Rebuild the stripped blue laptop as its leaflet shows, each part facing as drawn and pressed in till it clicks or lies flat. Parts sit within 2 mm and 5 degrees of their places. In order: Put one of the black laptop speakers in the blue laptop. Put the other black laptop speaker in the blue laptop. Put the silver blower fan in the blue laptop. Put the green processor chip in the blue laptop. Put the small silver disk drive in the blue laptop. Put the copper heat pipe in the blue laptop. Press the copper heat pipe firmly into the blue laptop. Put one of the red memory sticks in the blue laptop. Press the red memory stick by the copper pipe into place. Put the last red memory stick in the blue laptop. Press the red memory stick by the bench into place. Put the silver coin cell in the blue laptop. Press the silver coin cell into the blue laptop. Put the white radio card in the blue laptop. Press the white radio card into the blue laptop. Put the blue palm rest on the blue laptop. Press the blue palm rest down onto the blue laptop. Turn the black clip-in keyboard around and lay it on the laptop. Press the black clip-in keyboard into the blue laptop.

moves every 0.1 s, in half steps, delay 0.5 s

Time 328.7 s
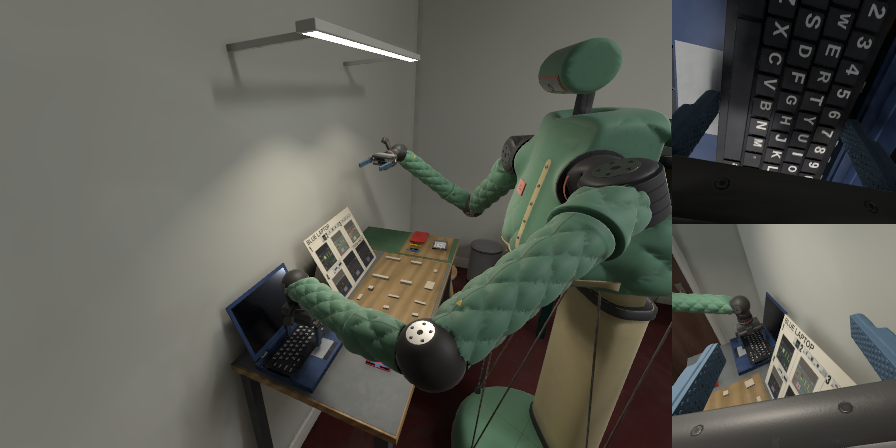C522 R531575589427514433432498573110e673642627 L460685446501600499411501546107e534604347

L494500501502500502500
L500500498
L503504496
L502506498
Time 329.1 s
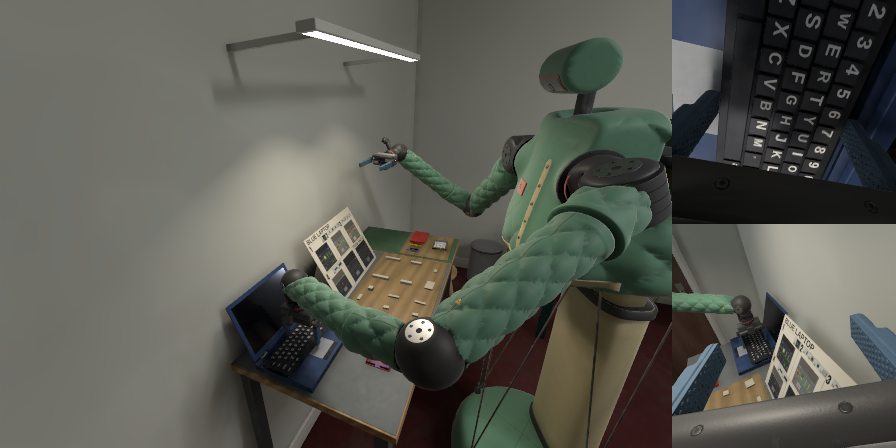C522 R531575589427514433432498573110e673642627 L458685447501600499411501546107e534604348

L502508498e493502517
hold
hold
hold
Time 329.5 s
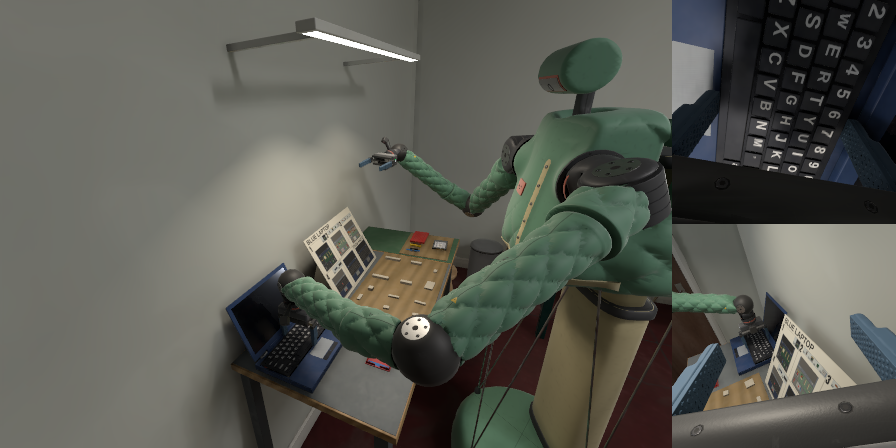C522 R531575589427514433432498573110e673642627 L456686448500600500411500546107e533604350

hold
L503500496498500498510
L503498496
L502498498
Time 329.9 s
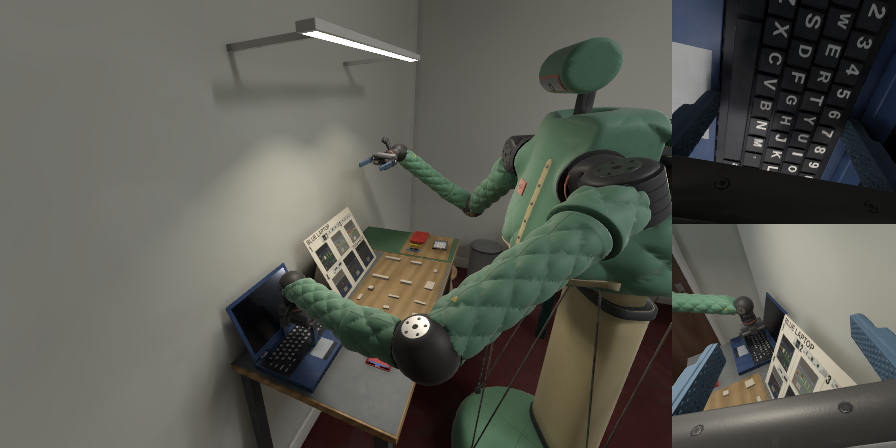C522 R531575589427514433432498573110e673642627 L456687448499600500411499546107e533604350

L502498498500500500500
hold
hold
hold
L502490498
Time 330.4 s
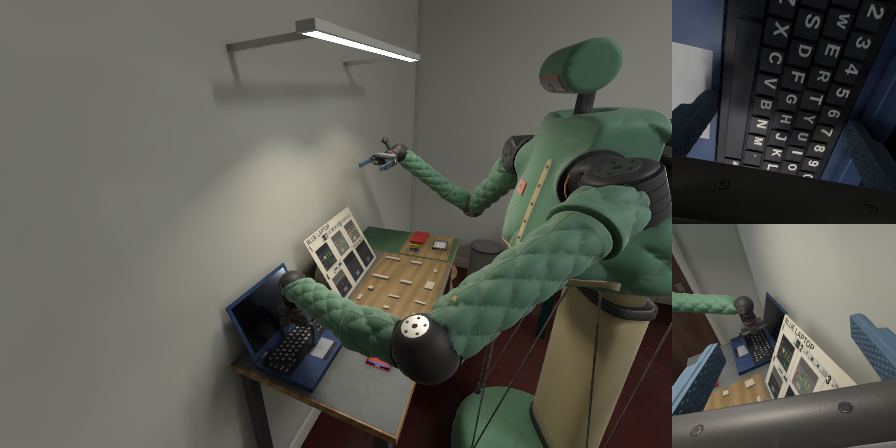C522 R531575589427514433432498573110e673642627 L456687448500600500411500546110e533604351

L502484498500500500460
L500486498
L502492498
L502496498
L503500496
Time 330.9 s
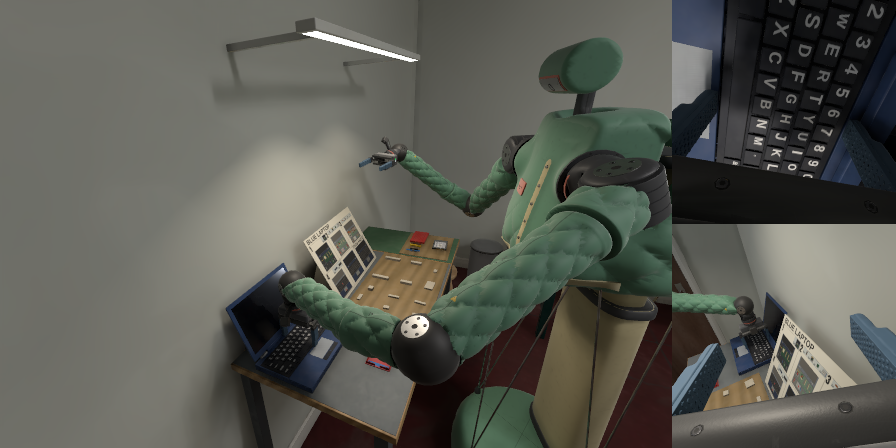C522 R531575589427514433432498573110e673642627 L456687448500600500411500546110e533604350

L501504496
L500508498
L502510500
L502514498
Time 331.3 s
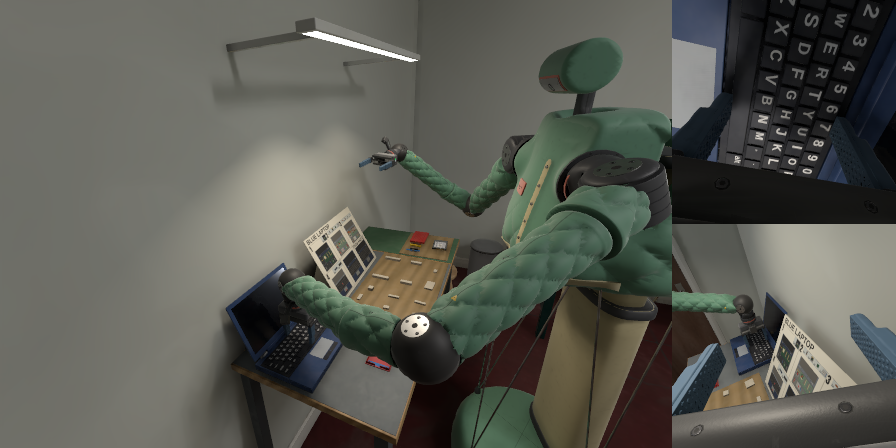C522 R531575589427514433432498573110e673642627 L456685448500600500411500546076e532603350

L503520496
L503526496
hold
L502526498
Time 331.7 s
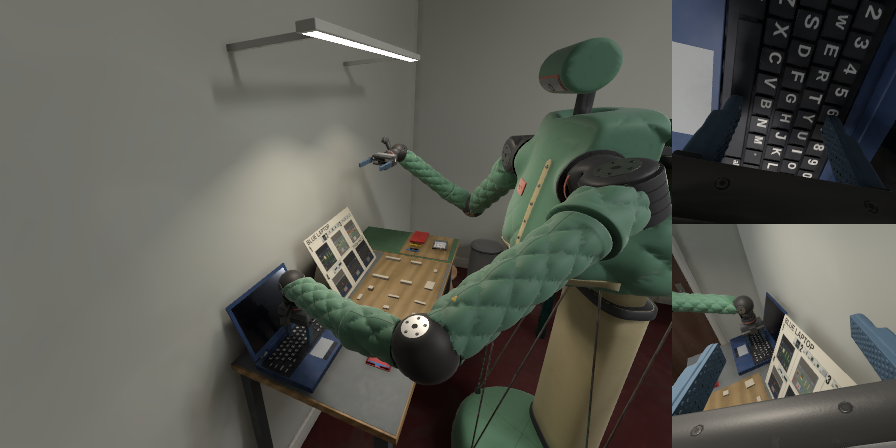C522 R531575589427514433432498573110e673642627 L456686448500600500411500546070e533604350

hold
hold
L503502496
L505476497
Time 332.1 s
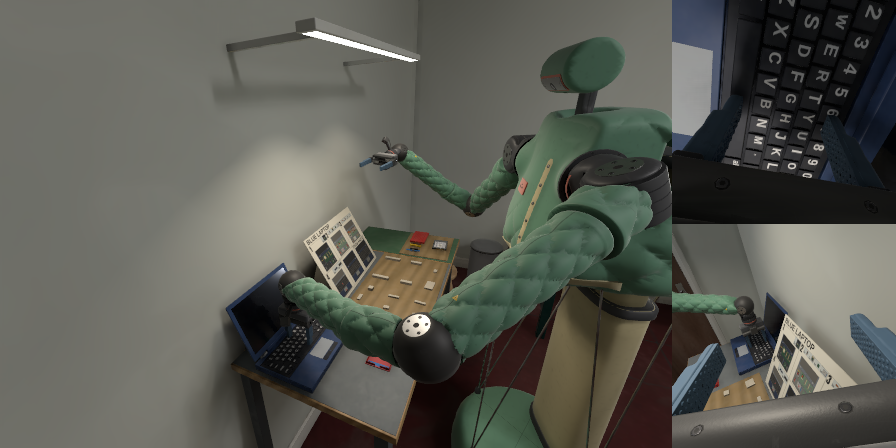C522 R532575589427514433432498573110e673642627 L456687448500600500411500546070e533604351

L511438492503500507500
L522406487504500517540
L538400479506500525500
L544408474508500529500
L543414472507500531500
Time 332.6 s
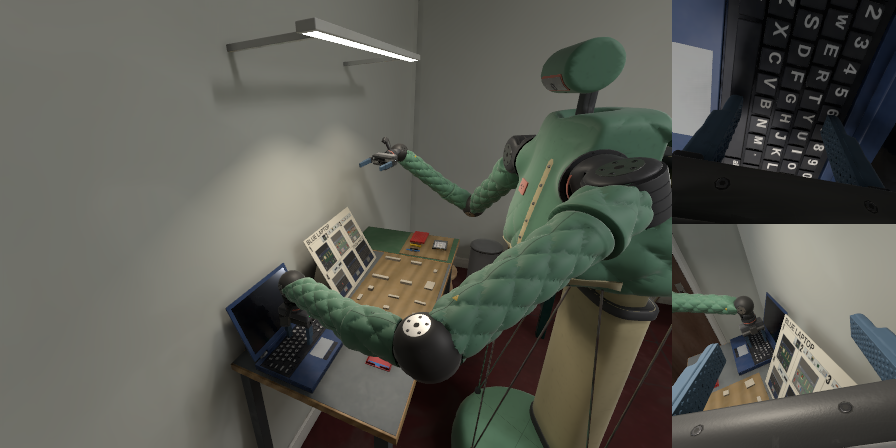C522 R531575589427514433432498573110e672642627 L456687448500600500411500546070e532604351

L536426479508500528500e527472443
L527440482505500523500
L520456487504500517500
L513478492503500509500
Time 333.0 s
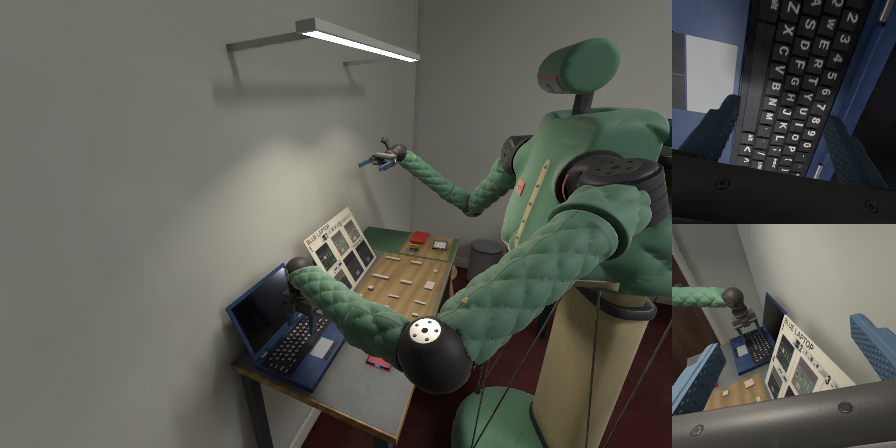C522 R531575589427514433432498573110e673642627 L460671446489599502412489546085e536598340

L507490495
hold
hold
hold
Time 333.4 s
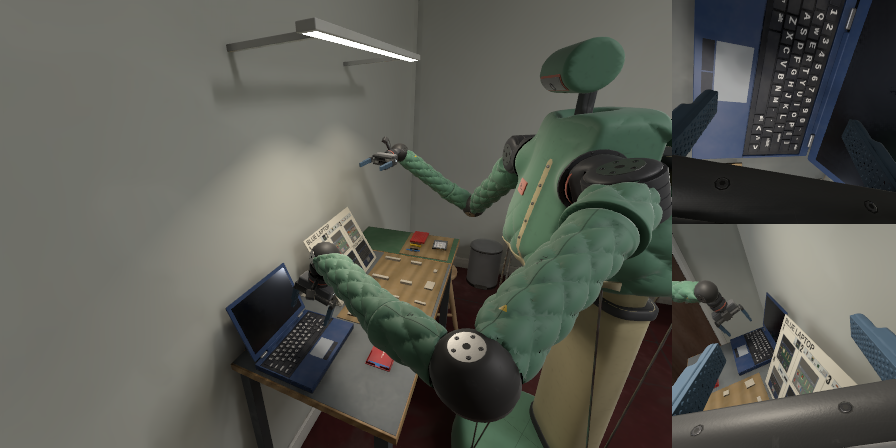C522 R531575589427514433432498573110e673642627 L468655441468594507416468545110e542591325

hold
hold
hold
hold
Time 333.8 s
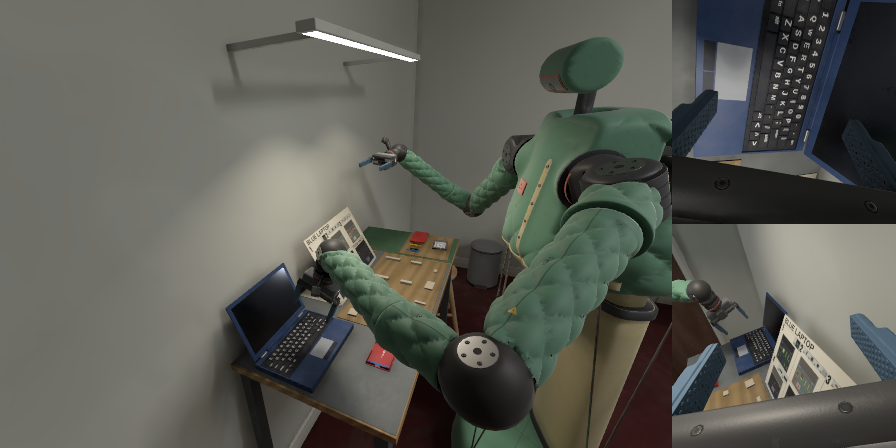C522 R531575589427514433432498573110e673642627 L469652441464593508418465544110e544591323

hold
hold
hold
hold
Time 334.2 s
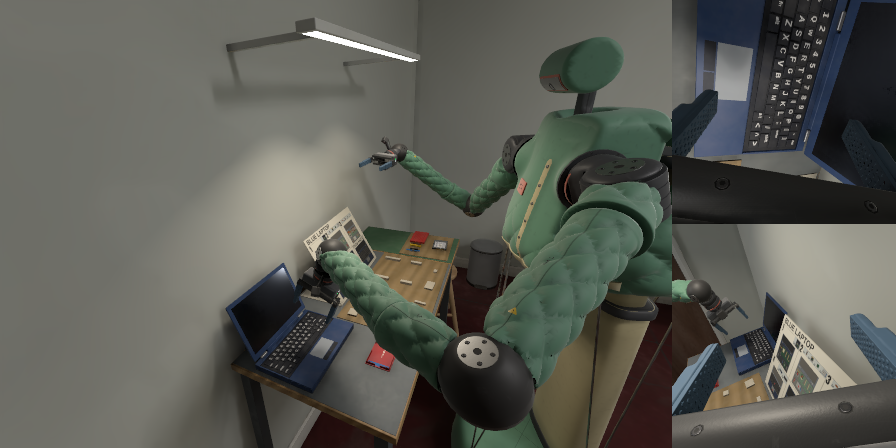C522 R531575589427514433432498573110e673642627 L469652441465593508417465544110e544591323

hold
hold
hold
hold
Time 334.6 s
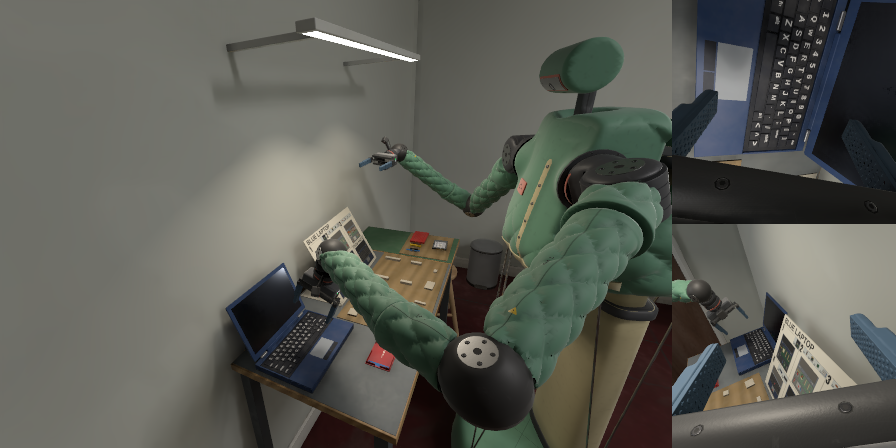C522 R531575589427514433432498573110e673642627 L469652441465593508417465544110e544591323

done
